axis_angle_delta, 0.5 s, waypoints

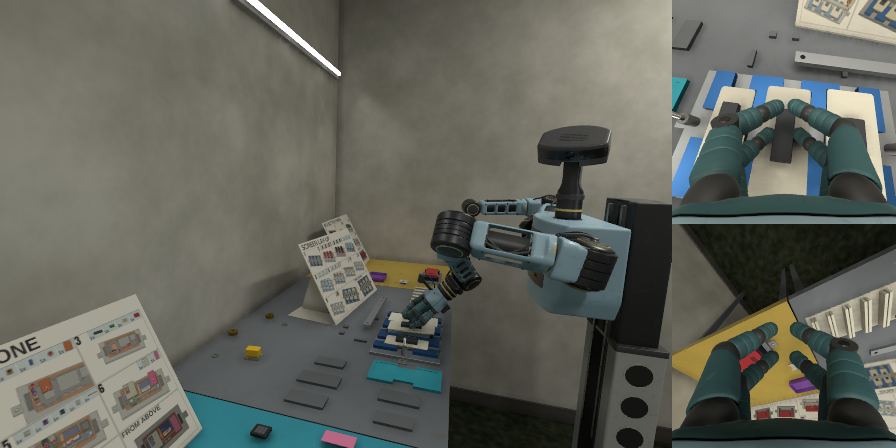R 313 -481 162, 16 -8 -98, 43 90 0, 12, tips 19 -14 131, 19 14 131, -19 14 131, -19 -14 131. L 457 6 62, 73 10 -68, 13 -99 -1, 2, tips 19 11 129, 19 -8 127, -19 -18 130, -19 18 130. Base. Camera 347 1120 521, 30 -94 -15, -95 -31 2

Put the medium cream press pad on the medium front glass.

right position: 0.0 0.0 0.0; rotation: -0.88 -0.47 -0.02 0.1; gripper: 1.1; index: 0.0 0.0 0.0; middle: 0.0 0.0 0.0; ring: 0.0 0.0 0.0
left position: 0.2 -0.3 -1.0; rotation: -0.43 -0.47 -0.77 0.9; gripper: 0.2; thumb: 0.0 0.0 0.0; middle: 0.0 1.1 -0.4; ring: 0.0 -1.1 -0.4
base: 0.0 0.0 0.0
